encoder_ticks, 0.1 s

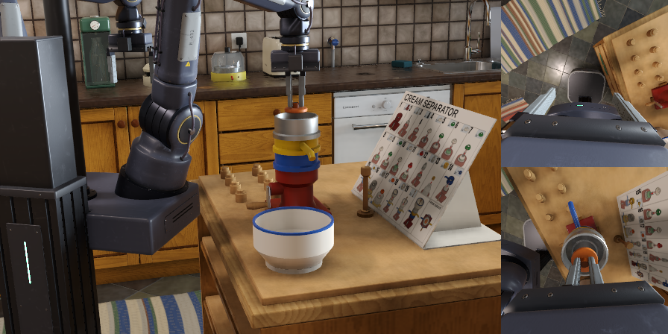R joints 21 -13 -12 108 -20 74 -44, 253 -437 1071, 0 0 -100, 26 -97 0, 15. L joints -36 18 1 95 -17 80 42, 374 50 1107, 0 0 -100, 0 -100 0, 110. Torso joints 511. Base. Camera -1249 -820 1328, 92 31 -26, 31 -95 -4
2284,1904,1908,3276,1817,2893,1545,15,1642,2250,2063,3130,1860,2959,2523,110,511,0,0,2048

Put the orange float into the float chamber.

2285,1911,1903,3286,1817,2875,1544,9,1642,2250,2063,3130,1860,2959,2523,110,511,0,0,2048
